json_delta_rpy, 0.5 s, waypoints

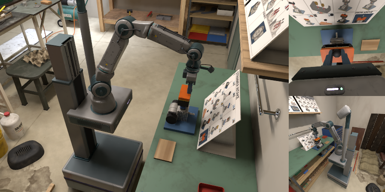R 559 41 227, 0 1 -100, 5 -100 -1, 26. Base. Camera 621 -967 987, -23 74 -63, 96 30 0

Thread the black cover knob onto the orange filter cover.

{"arm": {"position": {"x": 0.4, "y": -0.8, "z": -1.1}, "rotation": {"roll": 0.0, "pitch": 0.0, "yaw": -4.7}, "grip": 0.19}, "base": {"forward": 0.0, "left": 0.1, "turn_left": 0.0}}
